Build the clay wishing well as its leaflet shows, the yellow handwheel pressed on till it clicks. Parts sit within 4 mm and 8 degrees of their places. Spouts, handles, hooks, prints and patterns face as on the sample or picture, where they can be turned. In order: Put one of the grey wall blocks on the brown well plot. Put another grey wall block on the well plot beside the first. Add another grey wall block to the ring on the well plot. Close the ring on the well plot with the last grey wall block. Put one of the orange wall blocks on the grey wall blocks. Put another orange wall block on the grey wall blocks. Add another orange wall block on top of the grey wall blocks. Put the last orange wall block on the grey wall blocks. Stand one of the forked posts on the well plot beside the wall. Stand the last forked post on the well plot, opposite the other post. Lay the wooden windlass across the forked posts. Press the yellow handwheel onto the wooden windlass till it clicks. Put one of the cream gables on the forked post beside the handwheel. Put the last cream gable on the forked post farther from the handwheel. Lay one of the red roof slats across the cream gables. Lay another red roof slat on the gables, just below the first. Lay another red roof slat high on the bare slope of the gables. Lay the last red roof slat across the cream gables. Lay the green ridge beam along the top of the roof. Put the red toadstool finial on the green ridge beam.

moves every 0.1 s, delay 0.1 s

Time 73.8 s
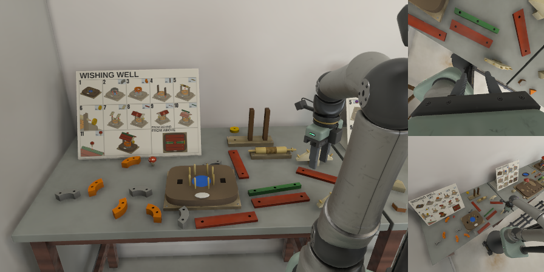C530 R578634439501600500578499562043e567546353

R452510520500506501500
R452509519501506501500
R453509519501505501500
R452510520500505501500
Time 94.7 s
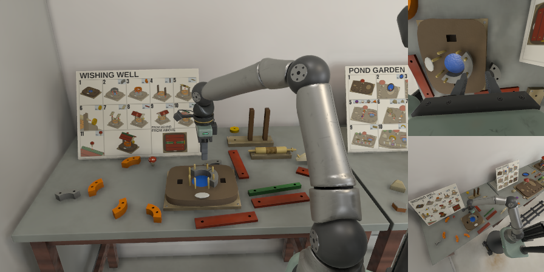C530 R500657492500600500489500599042e563567435

R513516531501487500500
R511521527500489500500
R509522521500492500500e505519518
R505516512501495500500
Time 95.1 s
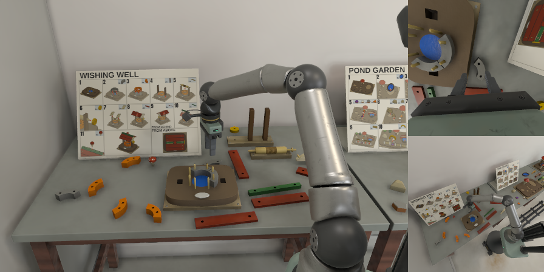C530 R506664506500600500469500595042e565575444

R503509506
hold
R500501501
hold
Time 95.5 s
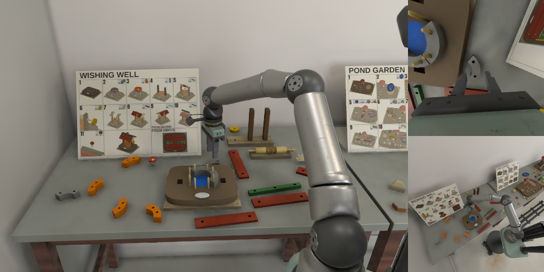C530 R508668509500600500465500594042e566579447

hold
R499504499500499500500
R499508499
R499515500
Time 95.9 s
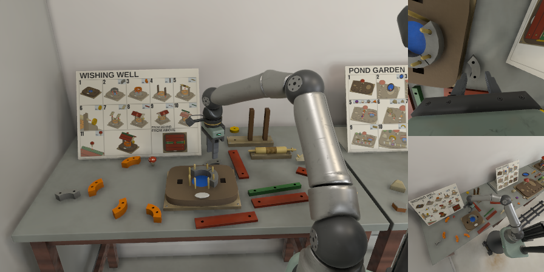C530 R507670509500600500464499593042e566579447

R499520500
R499521500
R500519500
R500513500
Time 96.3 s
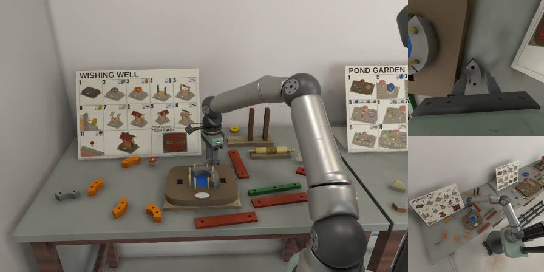C530 R507678509500600500464500593042e565582449

R500508500
hold
hold
R500500500499500500471
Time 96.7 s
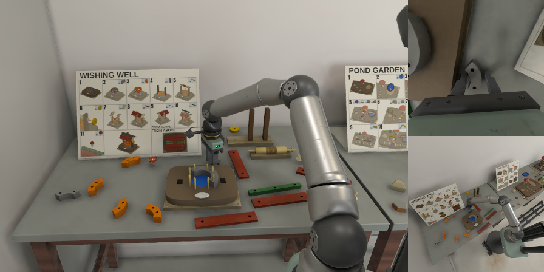C530 R507681509500600500464499593042e565584450

hold
hold
hold
R500499500
R500494500
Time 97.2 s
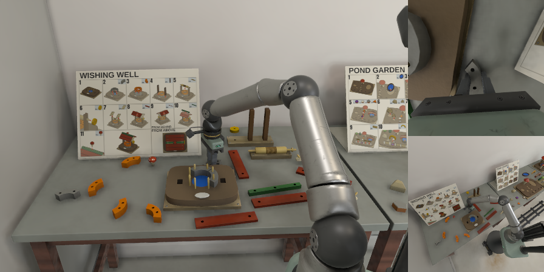C530 R507681509500600500464500593025e565584451

R500488500
R500485500
R500486500
R500492500
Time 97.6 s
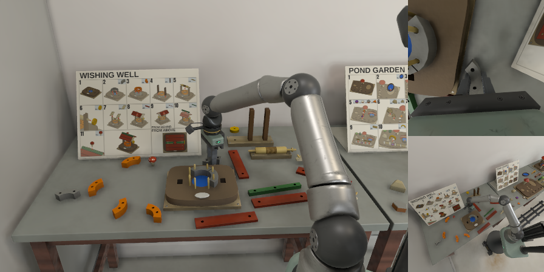C530 R507676509500600500464500593025e565582449

R500497500
hold
hold
R500496499500499500500
R499490498500496500500
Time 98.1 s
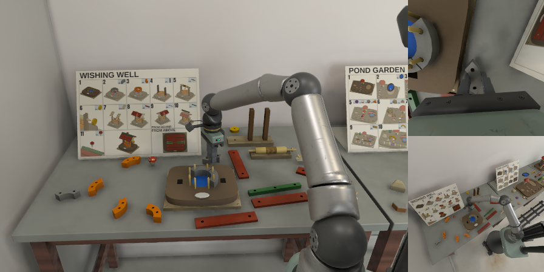C530 R507675509500600500464500593025e565581449

R498480496500493500500
R497472495500490500500
R495468492500486500500e505490492
R494469489500484499500e505490492
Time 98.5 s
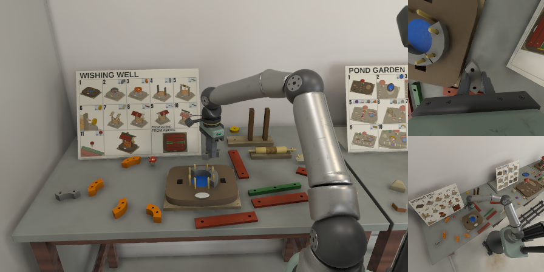C530 R506666508500600500455500589025e566578446

R493474487500484500500
R491479485500483500500
R490485483500483500500
R489490481500483500500
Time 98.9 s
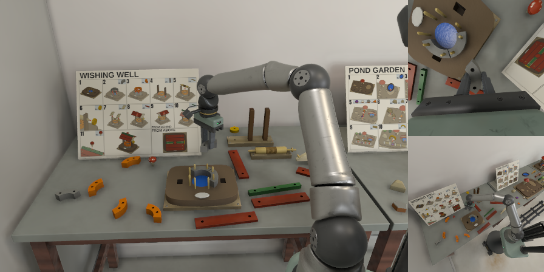C530 R503655502500600500434500575025e567574442

R489495480500483500500
R488498480500482500500
R488500479500483500500
R488502479500483500500
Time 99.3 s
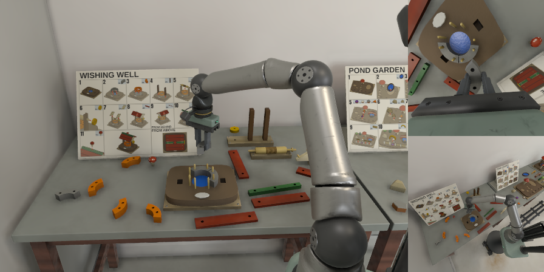C530 R498652493500600500416500554025e567571440

R487503478500483500500
R487504478499483500500
R488505479500483500500
R489507480500483500500e499502502
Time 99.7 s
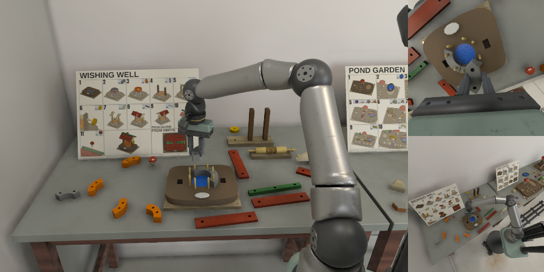C530 R492653484500600500405500530025e566570438

R489507480500484500500e499503503
R490507482500485500500
R492505486500489500500
R495504492500493500500
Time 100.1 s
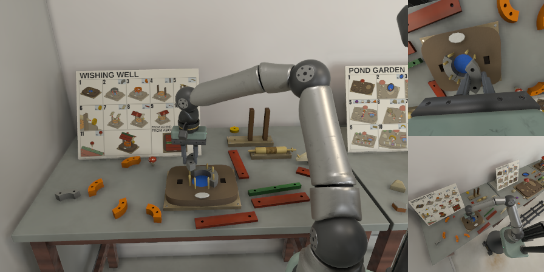C530 R487656475500600500400500505025e565570439

R498502496
hold
hold
hold
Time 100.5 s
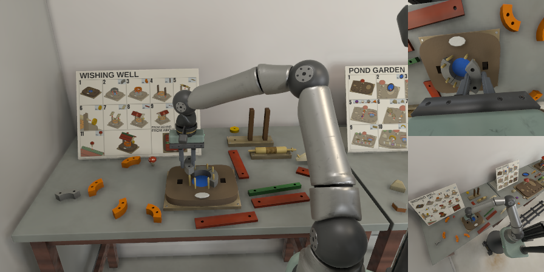C530 R486657473500600500400500499025e565571439

R499503501499500500500
R499507501
R500508500
R500508499
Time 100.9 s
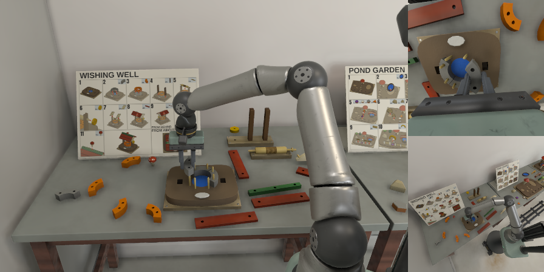C530 R485659473500600499400500499025e564572440

R500511500
R500516500
R500518500
R500518500
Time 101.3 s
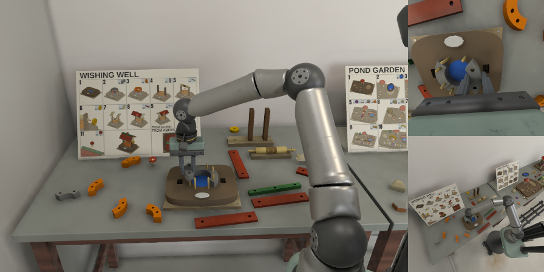C530 R485665473500600499400500499025e564573441

R500515500
R500511500
R500505500
hold
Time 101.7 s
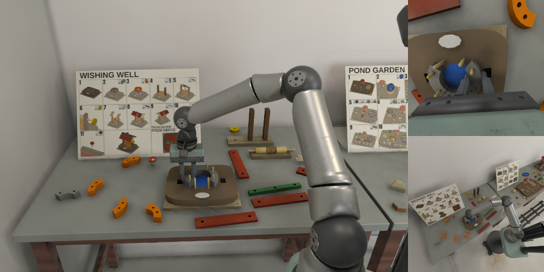C530 R485671473500600499400500499025e562575444

hold
R500500500500500500511
hold
hold
hold
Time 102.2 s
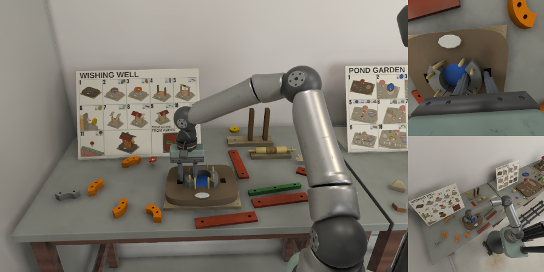C530 R485671473500600499400500499036e562576444

R500497500
R500491500
R500482500
R500473500
R495472500499502501500
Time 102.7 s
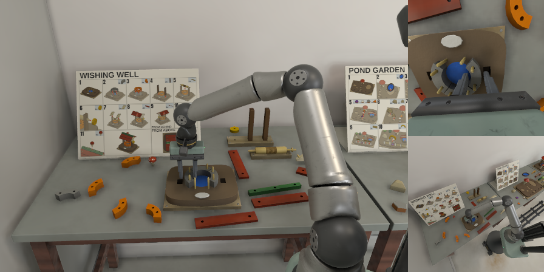C530 R485667473500600500400500499036e563574442

R487480499499506502500
R476491498498510504500e491505503
R468500497497514506500
R464504497497517506500
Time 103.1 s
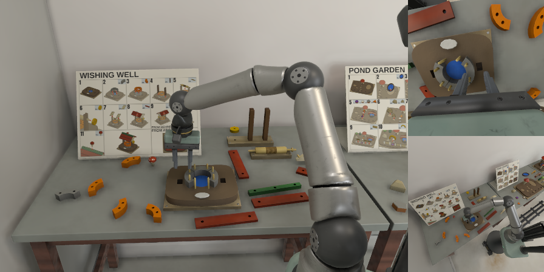C530 R479658472496600498400497508036e561573441

R462504497497517506500
R461505497497517507508
R462505498497517507500
R462504497497517507500
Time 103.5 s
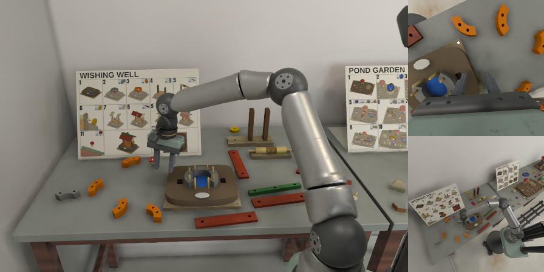C530 R463660471486599496407488533044e552577443

R462504497497517507500
R463504497497517507500
R462504497496516506500
R462504497495516506500
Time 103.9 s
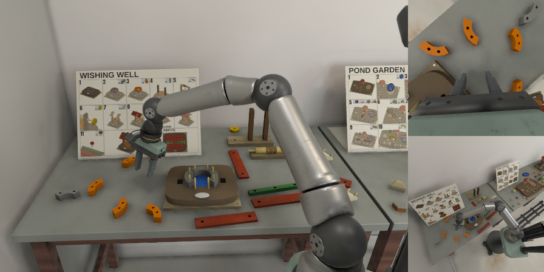C530 R446662470475597496420481557044e543581443

R462505497495516507500
R462504497495516507500e480515501
R463504497494516506500
R463504498493516507500
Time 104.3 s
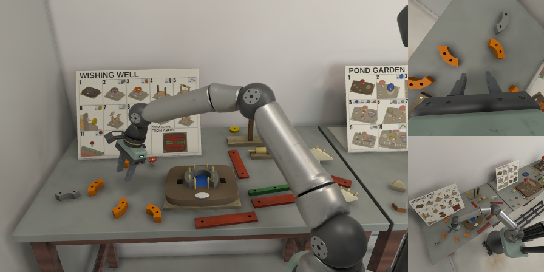C530 R429664469464593496439480577044e533587443

R462504497492515507500
R462504497492515507500
R462504497492515507500
R463503497492515507500
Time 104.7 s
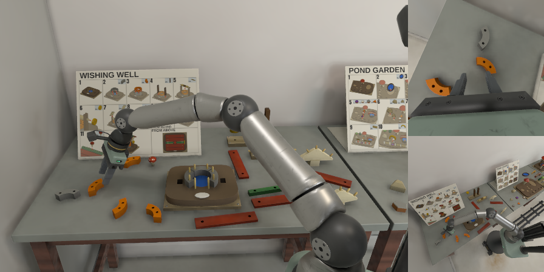C530 R412666468454589495461485591044e522595442

R463504498492515506500
R464504498493515506500
R466503498493514506500
R473502499494511505500
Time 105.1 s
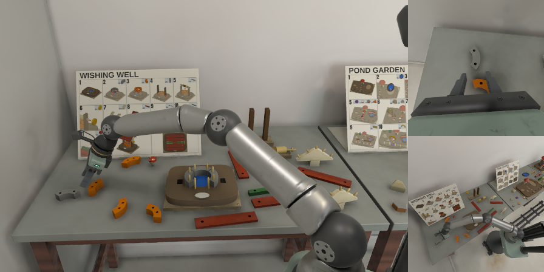C530 R395667467445583496485494599044e511604438

R482502499496507504500
R491501499498504502500
R497500500
hold
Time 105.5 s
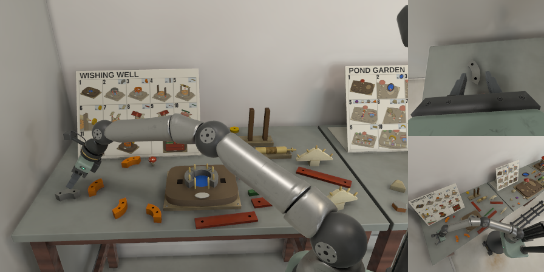C530 R386668467440580498497501600044e505610435

hold
hold
R499504499
R497508499
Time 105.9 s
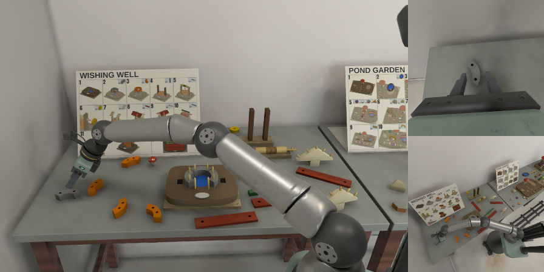C530 R386668467440580498497500600044e505610435

R495514499501501500500
R493519498
R493521498
R493519500
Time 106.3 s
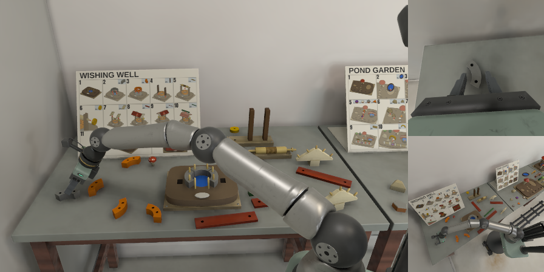C530 R384675466440580499498500600044e503614434

R496513500
R497507499
R499503500
hold
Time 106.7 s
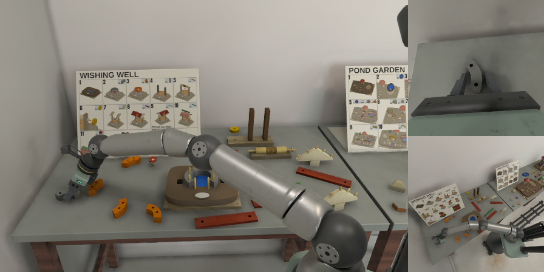C530 R382680466440580499498500600044e500619433

hold
R500500500500500501471
R500500500
R500499500500500500500
hold
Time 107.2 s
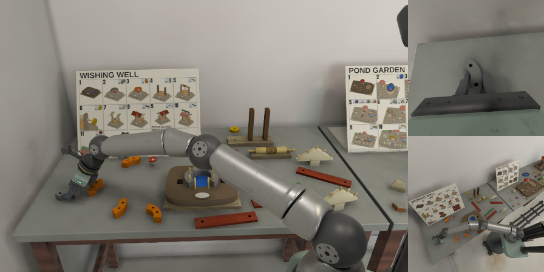C530 R382680466439579499498500600028e501619433

R500497500
R500491500
R500486500
R500485500
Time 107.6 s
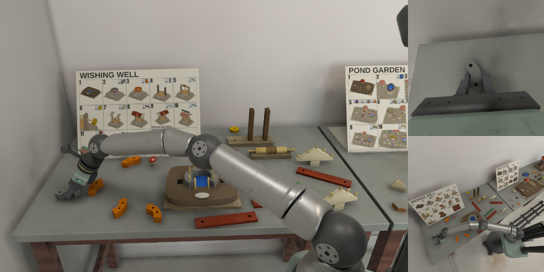C530 R382679466440580499498500600027e501618433

R500489500
hold
hold
hold
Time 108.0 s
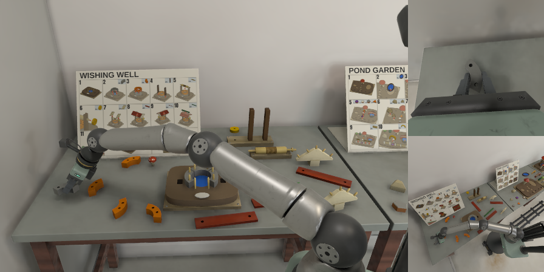C530 R382674466440580499498500600027e501616433

R504498500498502499500
R508495500497505498500
R513492501495509496500
R517490500492512494500
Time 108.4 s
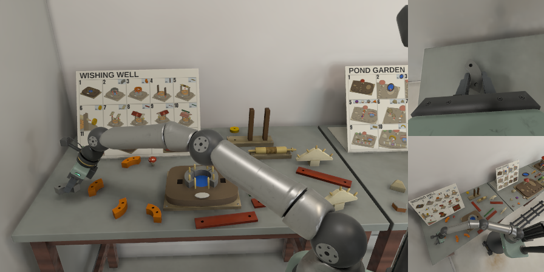C530 R384673466441580500502502600027e502614433

R520489500491514493500
R521488500491515493500
R521488499491515492500
R521487499491515493500
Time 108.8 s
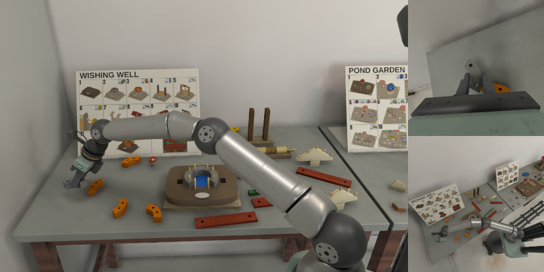C530 R392669466449586500523514596027e505605432

R520488499491515493500e508486500
R521488500492515493500
R521488500492515493500
R521487499492515493500
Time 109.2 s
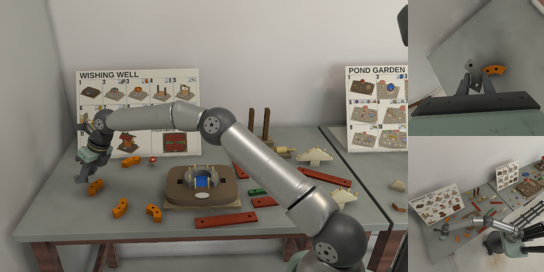C530 R401663466458591500547522585027e509598432

R521488500493516492500
R520488499494516492500
R520489499494516493500
R521490500494516493500
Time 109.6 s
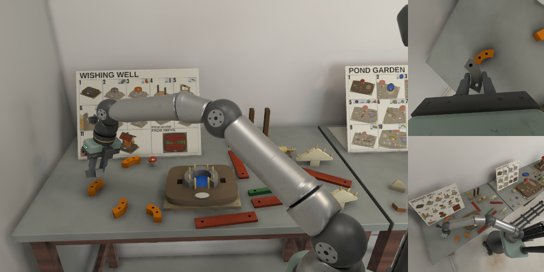C530 R411658465468595498569524568027e511591429

R521492500495516493500
R520493499496516492500
R520494499496517492500
R521496500497517493500
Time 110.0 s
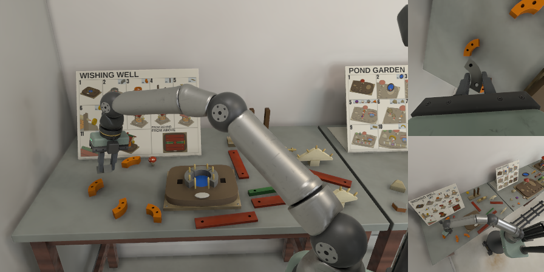C530 R420654465478598498586521547027e514586427

R522497500497516493500
R521498499497517492500
R520499499498517492500
R521500499498517493500
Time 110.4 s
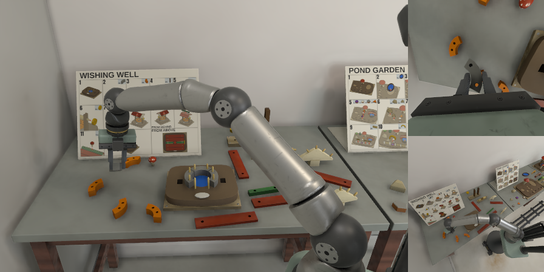C530 R429652465489599497597512521027e515582425

R521500500498517493500
R521500500499517492500
R520500499500517492500
R521499499500517493500
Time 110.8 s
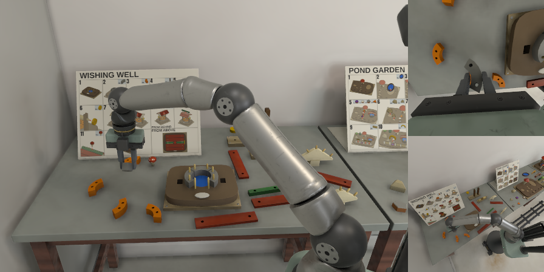C530 R439653464499600496600501494027e517579423

R521499500500516493500
R521500500500516492500e504497499
R521500500501517492500
R521499500502517492500
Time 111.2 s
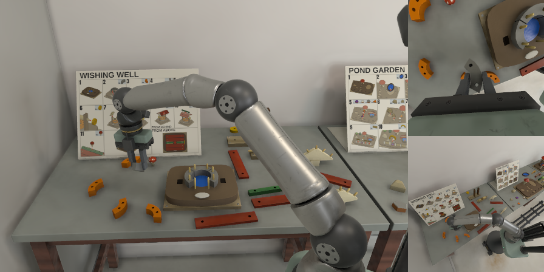C530 R448652464509599495594490469027e518576421

R520499499502517492500
R521500500503517492500
R521499500503516492500
R521499499504516493500
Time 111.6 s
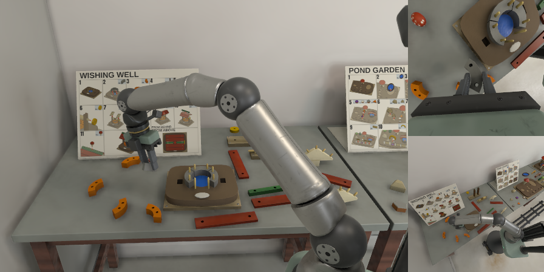C530 R457652464520598495581480445027e519574419

R520500500504517493500
R521499499504517492500
R520499499505516492500
R521499499505515492500
